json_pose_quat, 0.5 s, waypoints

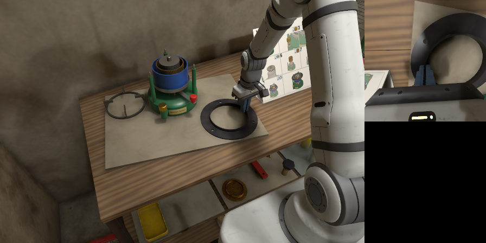R 532 -126 29, 1 -1 -100, -7 100 -1, 4. Base. Camera -30 349 697, 65 -24 -72, -39 -92 -5
{"arm": {"position": [0.532, -0.126, 0.029], "rotation": [0.004, -0.033, 0.999, -0.003], "gripper": 0.004}, "base": [0.000, 0.000, 0.000]}

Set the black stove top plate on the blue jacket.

{"arm": {"position": [0.541, -0.118, 0.212], "rotation": [0.004, -0.035, 0.999, -0.002], "gripper": 0.000}}
